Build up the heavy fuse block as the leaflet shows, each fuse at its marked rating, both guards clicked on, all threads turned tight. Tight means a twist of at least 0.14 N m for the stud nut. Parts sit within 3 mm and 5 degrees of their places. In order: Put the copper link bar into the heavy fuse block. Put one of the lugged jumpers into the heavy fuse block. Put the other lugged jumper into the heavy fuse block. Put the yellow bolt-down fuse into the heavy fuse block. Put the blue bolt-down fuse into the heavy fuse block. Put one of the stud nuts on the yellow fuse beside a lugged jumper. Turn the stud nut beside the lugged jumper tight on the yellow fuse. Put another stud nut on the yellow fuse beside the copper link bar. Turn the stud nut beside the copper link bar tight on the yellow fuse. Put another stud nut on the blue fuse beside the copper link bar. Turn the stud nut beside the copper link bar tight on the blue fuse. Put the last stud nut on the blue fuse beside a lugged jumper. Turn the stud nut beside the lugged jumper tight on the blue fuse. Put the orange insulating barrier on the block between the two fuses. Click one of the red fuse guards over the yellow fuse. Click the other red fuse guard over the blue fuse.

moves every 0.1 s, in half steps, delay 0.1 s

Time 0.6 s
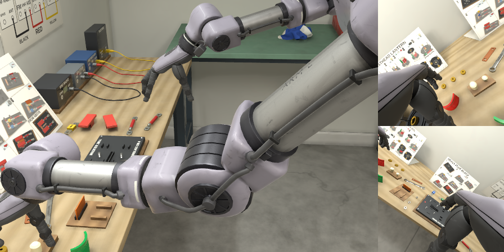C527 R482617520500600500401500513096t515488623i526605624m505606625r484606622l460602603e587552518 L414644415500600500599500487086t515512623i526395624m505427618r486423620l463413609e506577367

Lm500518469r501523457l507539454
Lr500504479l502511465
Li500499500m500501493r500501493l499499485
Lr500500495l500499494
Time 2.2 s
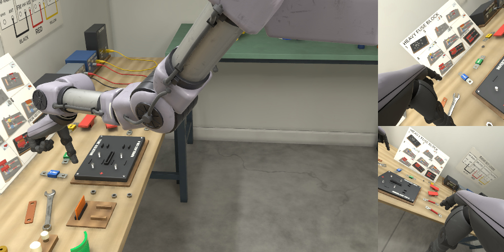C527 R505617582500600500408500540096t515488623i526605624m505606625r484606622l460602603e603552549 L410644499500600500592500460072t515512623i526395625m505457575r489460566l473463559e486577423

B539440438
B538441438
B537445442
B534449446
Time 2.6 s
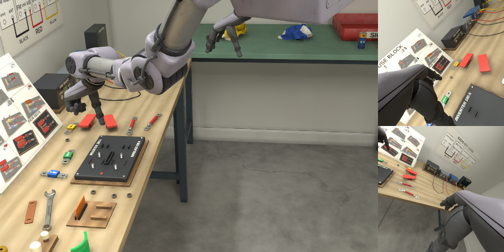C527 R528617617500600500417500556096t515488623i526605624m505606625r484606622l460602603e619552567 L421644554500600500583500444072t515512623i526395625m505457575r489460566l473463559e482577465

B532453451
B527460457
B524466463
B519473471
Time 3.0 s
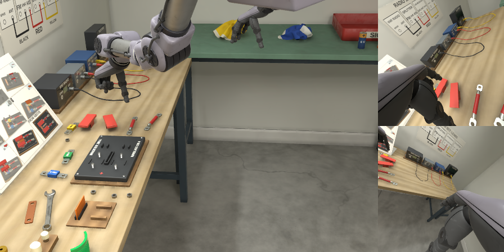C527 R550617641500600500426500567096t515488623i526605624m505606625r484606622l460602603e634552579 L435644592500600500575500433072t515512623i526395625m505457575r489460566l473463559e483577498

B514481480
B508489488
hold
hold
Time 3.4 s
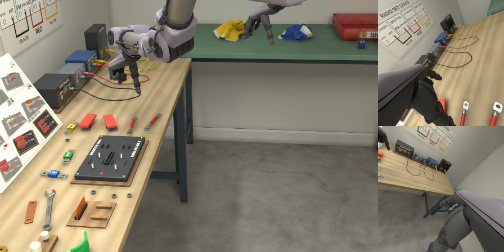C527 R560617649500600500429500571096t515488623i526605624m505606625r484606622l460602603e642552584 L442644607500600500571500430072t515512623i526395625m505457575r489460566l473463559e486577513

hold
hold
hold
hold
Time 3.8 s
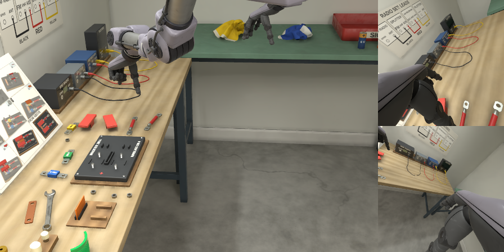C527 R560617649500600500429500571096t515488623i526605624m505606625r484606622l460602603e642552584 L442644606500600500571500430072t515512623i526395625m505457575r489460566l473463559e486577513

hold
L499500499
L494502497500498503500
L487506493501496507500
L479508490503494509500
L471510484504490513500
L462510481505488517500
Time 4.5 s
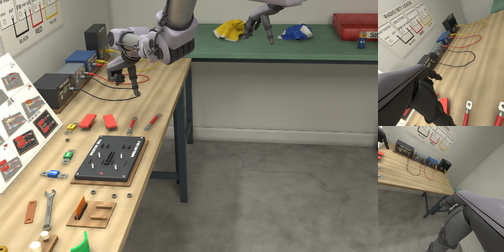C527 R560617649500600500429500571096t515488623i526605624m505606625r484606622l460602603e642552584 L439645605496600501573503431072t515512623i526395625m505457575r489460566l473463559e486578512

L457512475507488521500
L451510472509486524500
L444508468514486526500
L438502465518486527500
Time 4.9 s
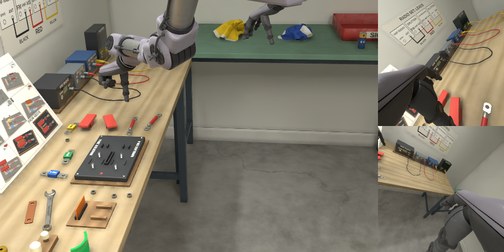C527 R560617649500600500429500571096t515488623i526605624m505606625r484606622l460602603e642552584 L430647601482598505577517439072t515512623i526395625m505457575r489460566l473463559e487580509

L434496463522488529500
L434490463526490530500
L438484465531494529500
L443480464534498523500
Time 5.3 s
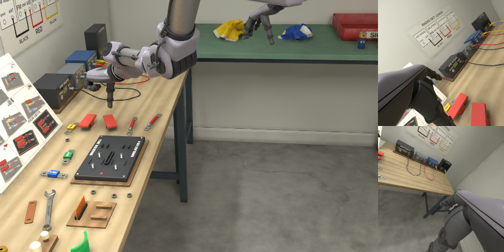C527 R560617649500600500429500571096t515488623i526605624m505606625r484606622l460602603e642552584 L416646594462591517576541450072t515512623i526395625m505457575r489460566l473463559e487584503

L451478467535504519500
L458478465534510518500
L471480464531516512500
L480482461530522505500
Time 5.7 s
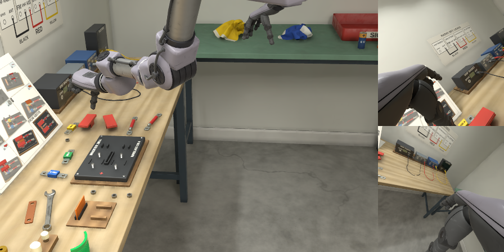C527 R560617649500600500429500571096t515488623i526605624m505606625r484606622l460602603e642552584 L405642588450578539567563461072t515512623i526395625m505457575r489460566l473463559e487588495

L488488459525526500500e497516450
L498496458519530493500e498514455
L506506455513530485500e498512455
L509514446506528477500
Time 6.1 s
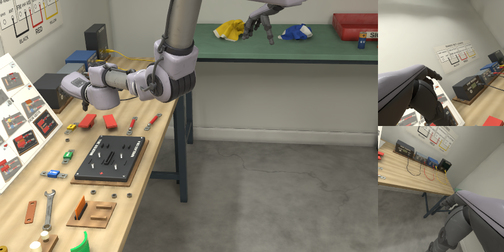C527 R560617649500600500429500571096t515488623i526605624m505606625r484606622l460602603e642552584 L402639580460569560560570461072t515512623i526395625m505457575r489460566l473463559e486592485

L512522438498526472500
L514530431491522467500
L511536422484516463500
L509540411478510460500
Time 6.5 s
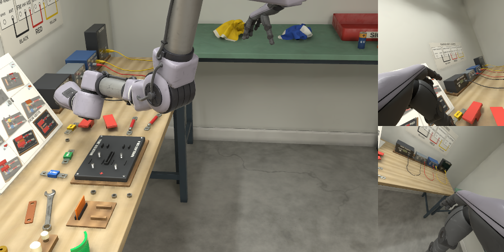C527 R560617649500600500429500571096t515488623i526605624m505606625r484606622l460602603e642552584 L406643568485574565564558449072t515512623i526395625m505457575r489460566l473463559e485594475

L505538404471502458500
L501536397467492460500
L494532392464482463500
L488528389462474467500
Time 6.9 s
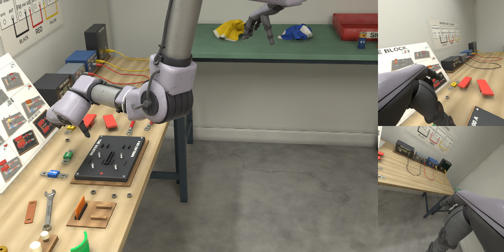C527 R560617649500600500429500571096t515488623i526605624m505606625r484606622l460602603e642552584 L408652548510586550575527439072t515512623i526395625m505457575r489460566l473463559e484595464

L485520387461468471500
L479510386464462477500
L477502389465456484500
L475494396468454489500
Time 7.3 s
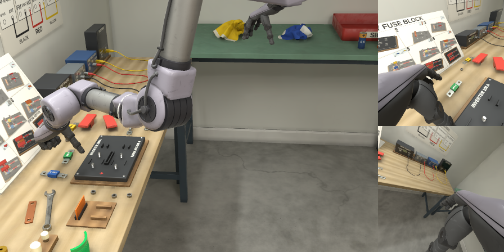C527 R560617649500600500429500571096t515488623i526605624m505606625r484606622l460602603e642552584 L405656523520593529589495455072t515512623i526395625m505457575r489460566l473463559e484594454

L476488401469454494500
L475482405472454499500
L475478413476454504500
L477476422480458508500
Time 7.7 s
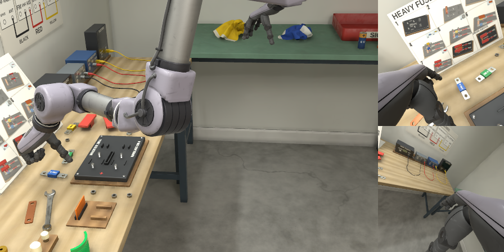C527 R560617649500600500429500571096t515488623i526605624m505606625r484606622l460602603e642552584 L400654501518597514598484489072t515512623i526395625m505457575r489460566l473463559e483593446

L480474430481462510500
L481474440486466511500
L483474450488470511500
L488476456490474510500
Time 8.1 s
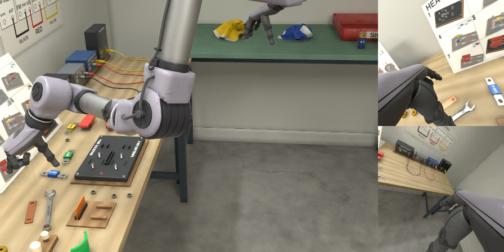C527 R560617649500600500429500571096t515488623i526605624m505606625r484606622l460602603e642552584 L395649486509599506598490519072t515512623i526395625m505457575r489460566l473463559e483592441

L491480467493480510500
L493484476494484508500
L496492484496490504500
L497496494497496503500
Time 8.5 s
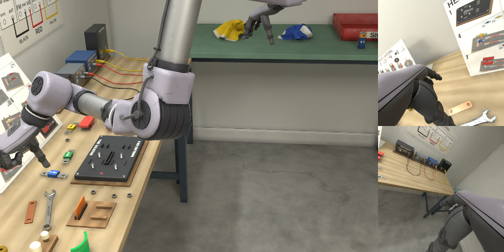C527 R560617649500600500429500571096t515488623i526605624m505606625r484606622l460602603e642552584 L392644478501600501594499534072t515512623i526395625m505457575r489460566l473463559e482592439

hold
L500500500500500500500
hold
hold
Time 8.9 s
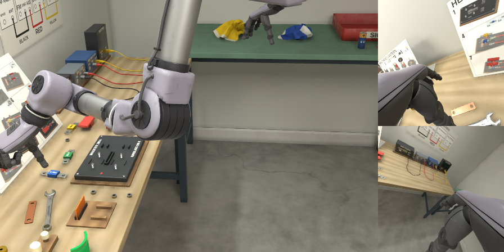C527 R560617649500600500429500571096t515488623i526605624m505606625r484606622l460602603e642552584 L392644477500600500593500536072t515512623i526395625m505457575r489460566l473463559e482592439

L503532500t500497501i500503501
L506560497t500493501i499507501
L506552497t500490501i499510501
L501520499t500489500i499510500
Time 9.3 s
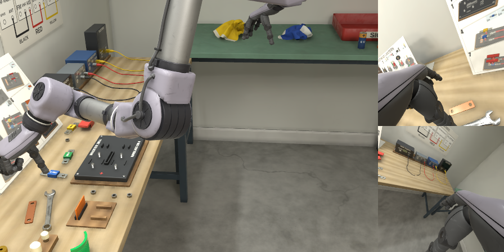C527 R560617649500600500429500571096t515488623i526605624m505606625r484606622l460602603e642552584 L392650477500600500593500536067t515509624i526398626m505457575r489460566l473463559e483592440

Lt500490499i499510498
Lt500490493i499510493
Lt500490489i499510489
Lt500490485i499509486
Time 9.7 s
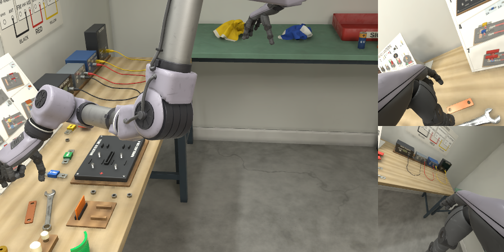C527 R560617649500600500429500571096t515488623i526605624m505606625r484606622l460602603e642552584 L392652477500600500593500536045t515495623i524413623m505457575r489460566l473463559e484592441

R500506500e500506500 L500506500t500490490i499509491e500508500
R500522500e500520500 L500520500t500490495i499509495e500522500
R500538500e499540499 L500538500t500491499i499507499e499538501
R500550500e496556493 L500550500t500495499i499505498m500500499r500500499l500500499e500544503
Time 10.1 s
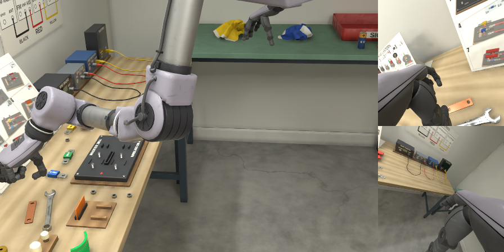C527 R560619649500600500429500571096t515488623i526605624m505606625r484606622l460602603e642554584 L392654477500600500593500536026t515482609i523426610m505457575r489460566l473463559e484594441

R500552500e495560491 L500552500t500501500i500501500r500501500l500499500e500544503
R500546500e497550497 L500544500t500499500i500503500r500500501l500500501e499542501
R500544500e499546499 L500544500t500498500r500500501l500500501e499544501
R500542500e501542501 L500542500i500504499r500499500l500501500e500542500
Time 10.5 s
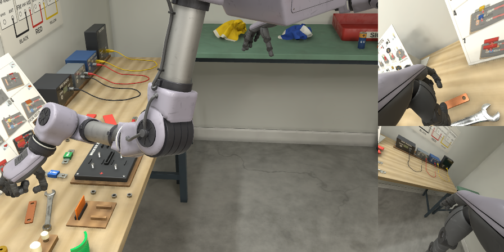C527 R560630649500600500429500571096t515488623i526605624m505606625r484606622l460602603e641565583 L393665477500600500593500536020t515478609i523430609m505457574r489460566l473462559e484603442

R500532500e505526509 L500532500t500501500i500500501e499542496
R500516500e508506511 L500516500t500499500i500500501e497528494
Lt501494498i500506498m500500499r500500498l500499499
Lt500498500i500500499m500500501r500501500l500499500
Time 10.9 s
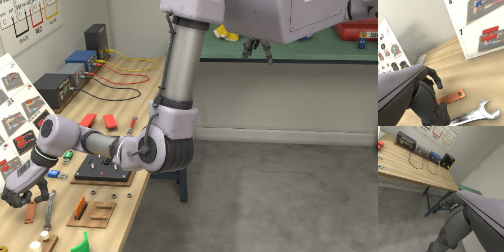C527 R560636649500600500429500571096t515488623i526605624m505606625r484606622l460602603e642571584 L393671477500600500593500536017t515477609i523432610m505457574r489460566l473463559e484611441

Lm500500501
Li500496501r500500501
L500502500
L499514499500498500500
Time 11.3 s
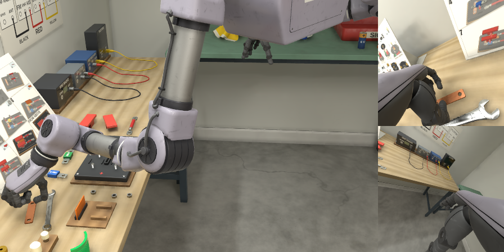C527 R560636649500600500429500571096t515488623i526605624m505606625r484606622l460602603e642571584 L393671477500600500593500536015t516474608i523433609m505457575r489460566l473462559e484611441

L497528497
L497530500
L499526499
L500518500
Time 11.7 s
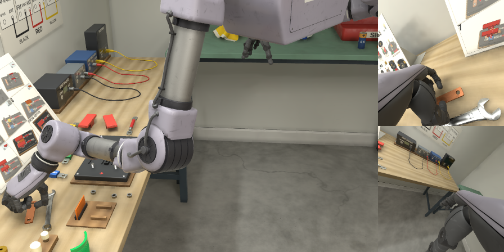C527 R560636649500600500429500571096t515488623i526605624m505606625r484606622l460602603e642571584 L392675477500600500593500537015t516475609i523432609m505457575r489460566l473462559e484612443

L501512499
L500506500
hold
hold
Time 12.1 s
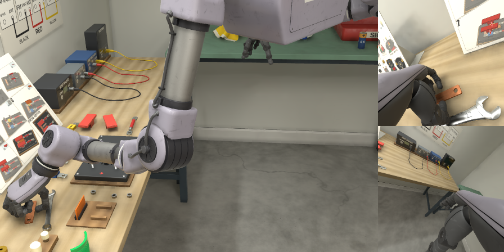C527 R560636649500600500429500571096t515488623i526605624m505606625r484606622l460602603e642571584 L392678476500600500593500537015t516475608i523432609m505457575r489460566l473462559e484612444

Lt500498500i500501500
Lt500495500i500504500
L500500500t500495500i500505500
Li500505500
Li500505500
Lt500499500i500505500
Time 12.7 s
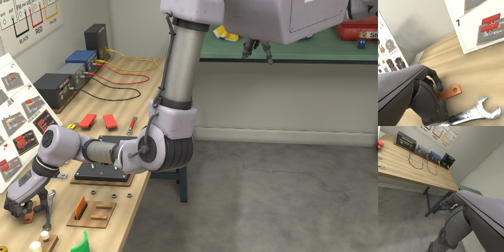C527 R560636649500600500429500571096t515488623i526605624m505606625r484606622l460602603e642571584 L392678476500600500593500537009t515470608i522437609m505457575r489460566l473462559e484612444

Lt500501500i500505500
Lt500501499i500501499m500500499
Lt501497498i500502498m500500497r500500497l500500498
hold
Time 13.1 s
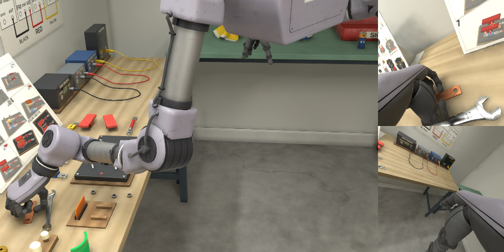C527 R560636649500600500429500571096t515488623i526605624m505606625r484606622l460602603e642571584 L392678476500600500593500537008t515471608i522441610m505457574r489460566l473462559e484612444

Lt501495499i500504499m500500497r500500497l500500497
Lm500500497r500500497
Lt500495499m500500497r500500497l500500498
Li499505498m500500497r500500497l500500498
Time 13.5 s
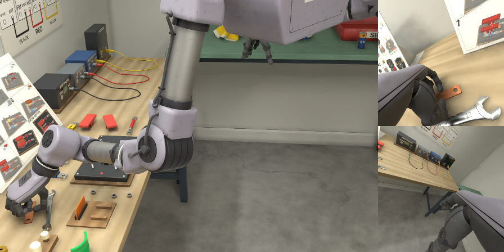C527 R560636649500600500429500571096t515488623i526605624m505606625r484606622l460602603e642571584 L392678477500600500593500537007t516470608i522441609m505456570r489460562l473462556e484612444

Lm500500497r500500497l500500498
Lm500500497l500500498
L500492500m500500497r500499498l500499498
L501478501
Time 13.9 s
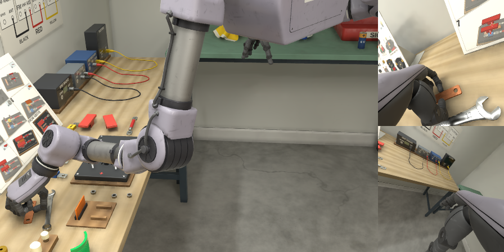C527 R560636649500600500429500571096t515488623i526605624m505606625r484606622l460602603e642571584 L392678477500600500593500537007t515470608i522441609m505456567r489460559l473462554e484612444

L506446506500508500500m500499498r500499498l500499498
L514422514500520500500
L532436536500546500500
L554468559501572499500t501494498m500499499r500498499l500499499
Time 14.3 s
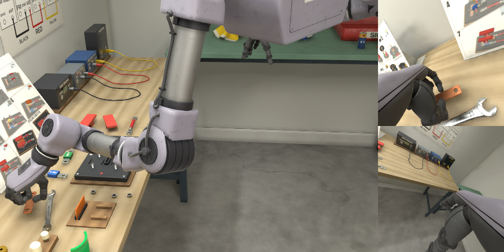C527 R560636649500600500429500571096t515488623i526605624m505606625r484606622l460602603e642571584 L393668478500600500595500531007t515470608i522441610m505456564r488459557l472461552e485611439

L567490572501588499500
L567496572501590499500
L565494573500592500500
L567494575503592500500
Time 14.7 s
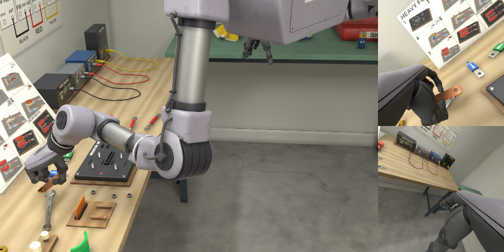C527 R560636649500600500429500571096t515488623i526605624m505606625r484606622l460602603e642571584 L406664491501600500597499476007t515470608i522441610m505455563r488457556l472460551e493611434

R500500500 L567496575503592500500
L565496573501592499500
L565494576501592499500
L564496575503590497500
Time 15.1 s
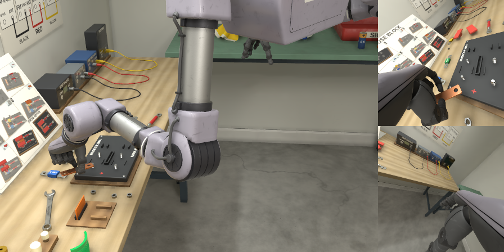C527 R560636649500600500429500571096t515488623i526605624m505606625r484606622l460602603e642571584 L419663505500600499563499422007t515470608i522441610m505455563r488457556l472460551e496612436

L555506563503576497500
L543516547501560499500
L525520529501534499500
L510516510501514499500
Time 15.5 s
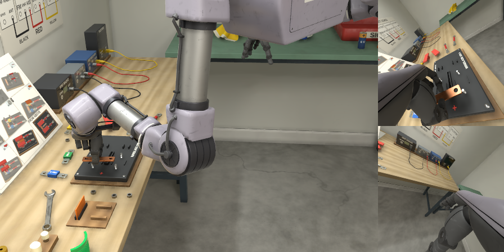C527 R560636649500600500429500571096t515488623i526605624m505606625r484606622l460602603e642571584 L431664518500600500513500401007t515470608i522441610m505455563r488457556l472460551e495614444

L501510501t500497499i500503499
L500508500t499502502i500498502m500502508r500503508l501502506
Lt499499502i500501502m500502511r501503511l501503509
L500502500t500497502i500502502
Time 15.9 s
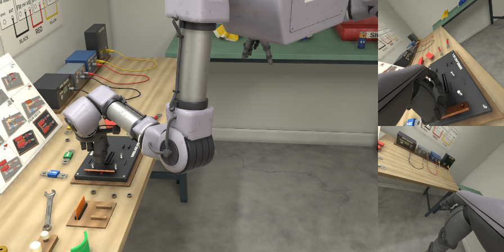C527 R560636649500600500429500571096t515488623i526605624m505606625r484606622l460602603e642571584 L432666520500600500507500400000t516464607i522446608m505455565r488458557l472461552e494614446

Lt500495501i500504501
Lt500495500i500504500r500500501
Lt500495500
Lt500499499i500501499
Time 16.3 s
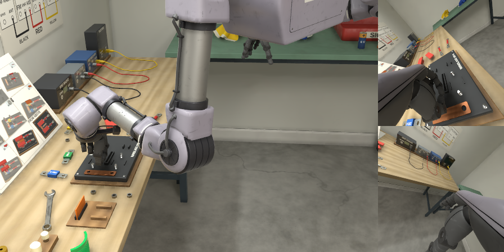C527 R560636649500600500429500571096t515488623i526605624m505606625r484606622l460602603e642571584 L432666520500600501507501400000t515461609i521448610m505457574r489460566l473463560e494614446

L497488486500502500500t500503499i500498499
L495474469500504500500t500509500i501491500
L495480463499504501500t500514500i501485500
L496500470t500513501i501486500
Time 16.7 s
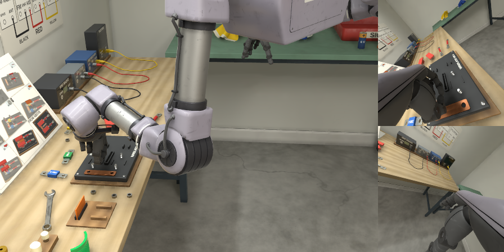C527 R560636649500600500429500571096t515488623i526605624m505606625r484606622l460602603e642571584 L432664517500600501506501400000t515463608i521446609m505457574r489460566l473463560e493613442

L499512484500502500500t500508500
L499512493
L499508499
L500506500
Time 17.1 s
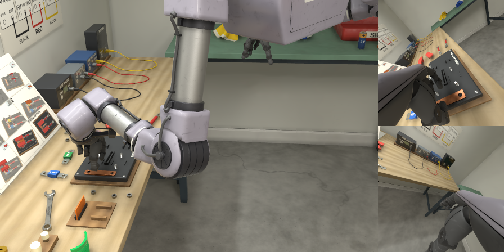C527 R560636649500600500429500571096t515488623i526605624m505606625r484606622l460602603e642571584 L431665513500600500504500400015t515475609i523432609m505457574r489460566l473463560e491612437

hold
hold
L500514500499500499500
L501526501
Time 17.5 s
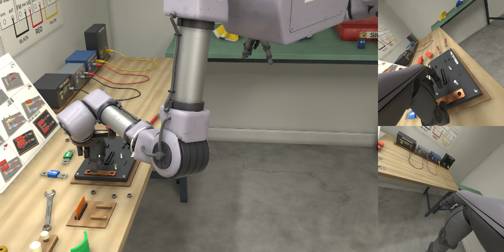C527 R560636649500600500429500571096t515488623i526605624m505606625r484606622l460602603e642571584 L431665513500600500504500400016t515475609i523432609m505457574r489460566l473463560e491612437

L501528501
L500520500
L500514500
L500510500
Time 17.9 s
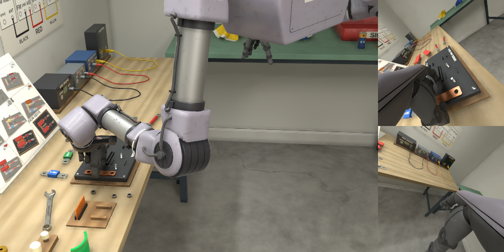C527 R560636649500600500429500571096t515488623i526605624m505606625r484606622l460602603e642571584 L431670513500600500504500400016t515475609i523432609m505457574r489460566l473463560e492612439

hold
L500502500
hold
hold
